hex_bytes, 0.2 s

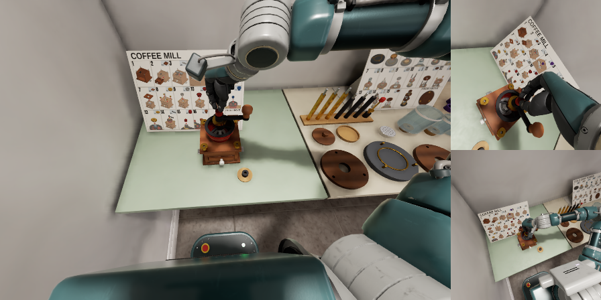R -18 284 330, -1 100 0, -55 0 83, 3, tips 15 39 124, 23 56 125, 6 57 125, -10 40 64, -22 39 58. Base. Camera 518, 0 84 54, 100 0 0

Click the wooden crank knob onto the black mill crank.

7FA8097EC800800800CFF80478B7F87FD8747FC8008678088007FF812800800800800800800
